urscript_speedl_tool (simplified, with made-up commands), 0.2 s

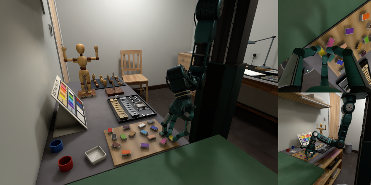R 123 380 495, -32 94 -12, -74 -17 65, 21, tips 0 -21 152, 12 7 150, -18 11 152. Base. Camera 1215, 0 37 93, 100 1 0

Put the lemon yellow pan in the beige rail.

speedl(in_tool([0.010, 0.012, -0.039, -0.02, -0.01, 0.08]), a=5)
rq_move(244)
set_thumb([0.000, 0.000, 0.000])
set_index([0.000, 0.000, 0.000])
set_middle([0.000, 0.000, 0.000])
set_base([0.000, 0.000, 0.00])
